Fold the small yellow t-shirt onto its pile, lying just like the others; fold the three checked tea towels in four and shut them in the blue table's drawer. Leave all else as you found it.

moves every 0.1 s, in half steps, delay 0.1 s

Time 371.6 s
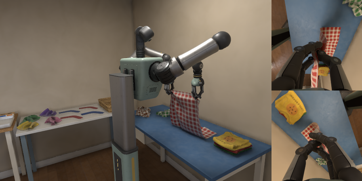C512 R611589577503600502400503503000t500506641i523489641m500518652r477490641e618491507 L572595646503600502588496548000t500499641i523506641m500485649r477504642e515495686

R453546474494500509500 L455546475494500509500e511526507
R455544475494500509500 L456544475493500511500
R455544475493500511500 L456544475493500511500
R455544473495500511500 L457544473494500509500
R455546473495500511500 L455546473494500509500
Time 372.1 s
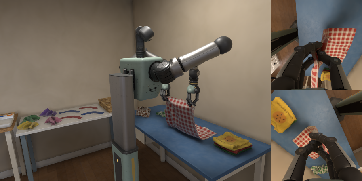C512 R597603570492600496400493503000t500507641i523489641m500518652r477490641e622498508 L559609639493600496588508548000t500499641i523506641m500485649r477504642e518502688

R455546473494500509500e511526513 L456544475493500511500
R458542476494500509500e508522518 L460540478494500509500
R464534479496500507500 L465534482494500507500
R473524485497500505500 L475524486497500505500
R484514490 L484514490
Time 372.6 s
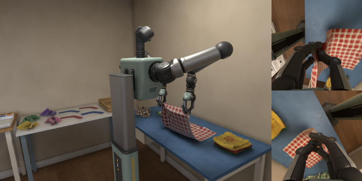C512 R589613565486599492401486504000t500506641i523489641m500518652r477490641e624504511 L551618634486599492587516547000t500499641i523506641m500485649r477504642e520510689

R493506494500500502500 L491506494500500502500
hold
hold
R498498500
hold
hold
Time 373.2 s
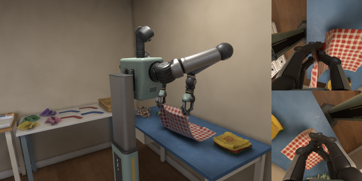C512 R588614564485599492401485504000t500507641i523489641m500518652r477490641e624505511 L550619633485599492587517547000t500499641i523506641m500485649r477504642e521510689

hold
R493506496 L493504496
R487514493498500501500 L487514493498500501500
R482528488497500505500 L480528489497500505500
R478540487496500507500 L477540486497500505500
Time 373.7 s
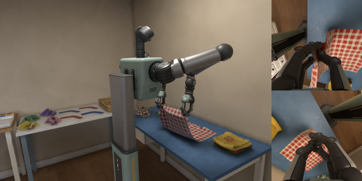C512 R586617563483598491401484504000t500506641i523489641m500518652r477490641e625507513 L548622632483598490586519547000t500499641i523506641m500485649r477504642e521513689

R480546489496500507500 L478544487496500507500e516528500
R485544492496500507500 L483544492496500507500
R499536498 L494536499497500503500
R509530504 L505528503
R525522516500498498500 L520518513500500498500
